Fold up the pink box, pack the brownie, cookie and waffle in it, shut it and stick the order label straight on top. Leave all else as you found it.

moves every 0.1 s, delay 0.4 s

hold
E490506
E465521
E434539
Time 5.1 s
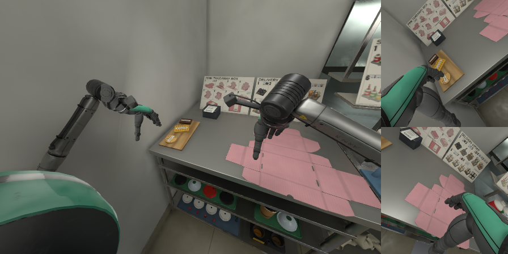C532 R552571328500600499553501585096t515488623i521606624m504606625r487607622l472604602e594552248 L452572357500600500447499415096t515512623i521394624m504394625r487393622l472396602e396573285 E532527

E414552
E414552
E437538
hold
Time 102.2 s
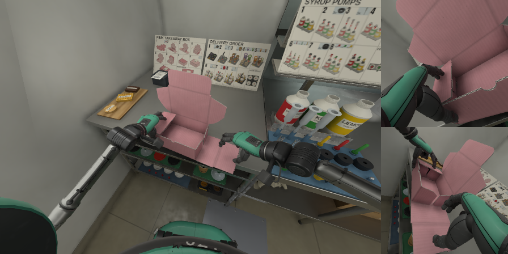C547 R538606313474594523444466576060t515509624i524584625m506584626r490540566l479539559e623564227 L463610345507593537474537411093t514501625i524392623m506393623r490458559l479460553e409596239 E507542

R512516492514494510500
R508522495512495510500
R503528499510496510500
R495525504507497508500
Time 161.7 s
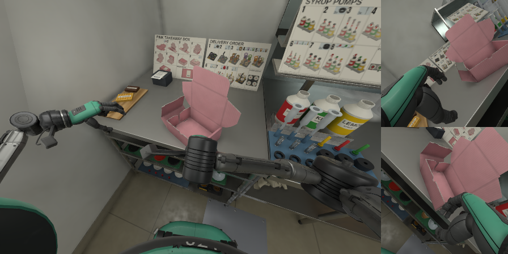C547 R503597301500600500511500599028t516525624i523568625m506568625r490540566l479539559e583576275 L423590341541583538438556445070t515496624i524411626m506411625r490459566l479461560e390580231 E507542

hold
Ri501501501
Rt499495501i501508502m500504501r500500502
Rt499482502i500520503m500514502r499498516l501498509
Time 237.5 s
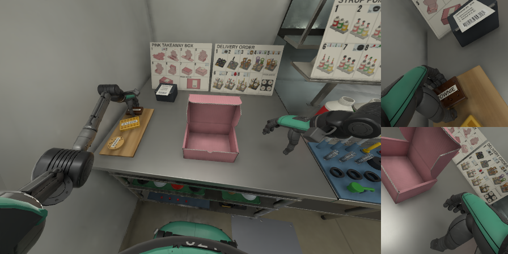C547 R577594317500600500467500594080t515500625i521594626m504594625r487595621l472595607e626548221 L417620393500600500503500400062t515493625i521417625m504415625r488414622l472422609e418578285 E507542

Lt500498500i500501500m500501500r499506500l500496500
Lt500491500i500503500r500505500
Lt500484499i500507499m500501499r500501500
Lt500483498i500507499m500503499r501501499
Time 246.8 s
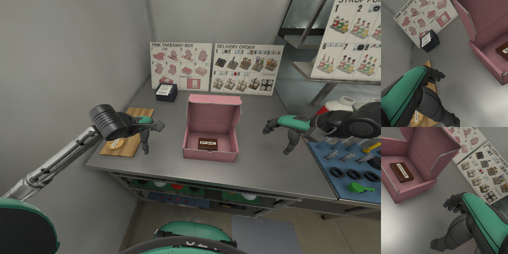C547 R577594317500600500467500594080t515500625i521594626m504594625r487595621l472595607e627548221 L457598323500600500495500400095t515508624i521398626m504398625r488397622l473402605e392579253 E507542

R499499500 L499500500
hold
hold
B498497500
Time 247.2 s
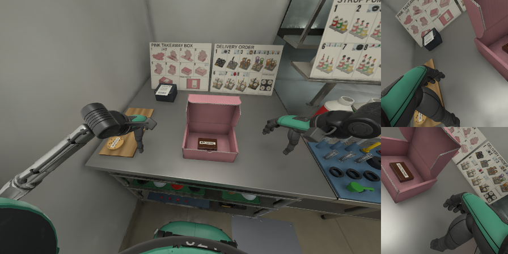C547 R576594317500600500467500594080t515500625i521594626m504594625r487595621l472595607e626548221 L455598324500600500496500400095t515508624i521398626m504398625r488397622l473402605e389578250 E507542

B493490500
B486480500
B481473500
B478469500
B478468500
B481471500
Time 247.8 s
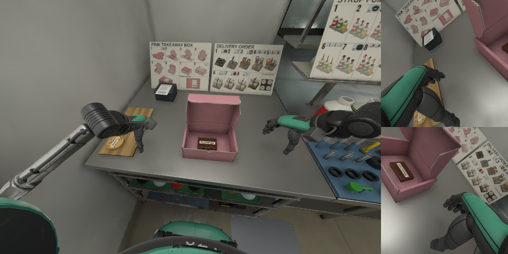C547 R577594317501600499467501594080t515500625i521594626m504594625r487595621l472595607e628548220 L455598324501600499496499400095t515508624i521398626m504398625r488397622l472402605e390577249 E507542

B486479501
B492489501
hold
hold
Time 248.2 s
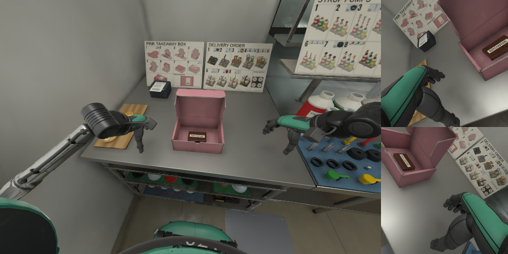C547 R576594317500600500467500594080t515500625i521594626m504594625r487595621l472595607e626548221 L454598324500600500496500400095t515508624i521398626m504398625r488397622l473402605e388578251 E507542

hold
hold
hold
hold
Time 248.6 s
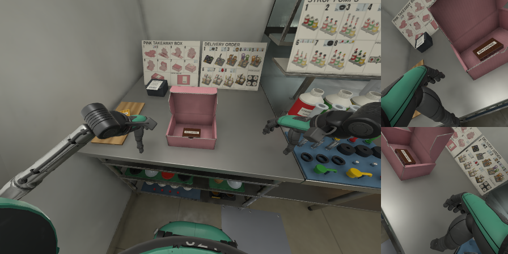C547 R576594317500600500467500594080t515500625i521594626m504594625r487595621l472595607e626548221 L454598324500600500496500400095t515508624i521398626m504398625r488397622l473402605e388578251 E507542

hold
L496500502
L481500509500501500500
L465501516
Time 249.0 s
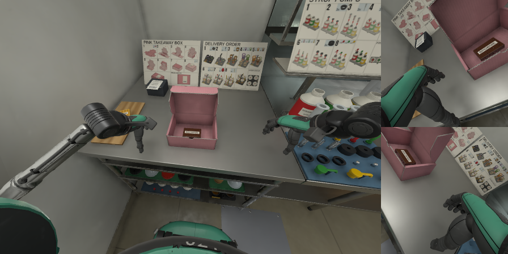C547 R576594317500600500467500594080t515500625i521594626m504594625r487595621l472595607e626548221 L455598324500600500496500400095t515508624i521398626m504398625r488397622l473402605e389578251 E507542

L457501519500502500500
L455501520500502500500
L456501520501502500500
L456502520501502500500
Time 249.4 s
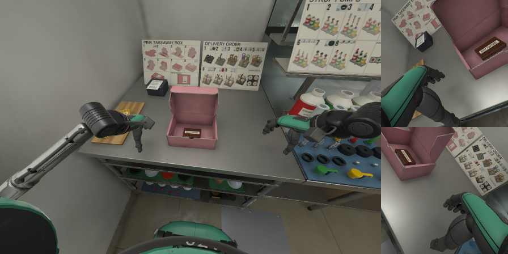C547 R577594317500600500467500594080t515500625i521594626m504594625r487595621l472595607e626548221 L451598326500600500495500400095t515508624i521398626m504398625r488397622l473402605e387576249 E507542

L456501520
L456501520500501501500
L456501520500502501500
L456501521501502500500
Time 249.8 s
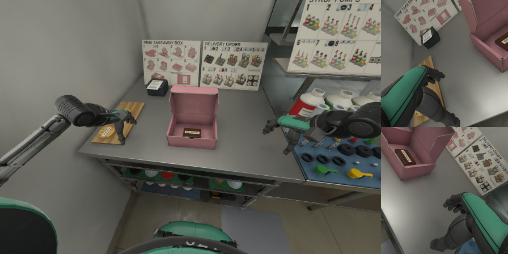C547 R577594317500600500467500594080t515500625i521594626m504594625r487595621l472595607e627548221 L433599334501600500492500400095t515508624i521398626m504398625r488397622l473402605e382570243 E507542

L456502520501502500500
L458503519
L467512515500501501500
L478521510
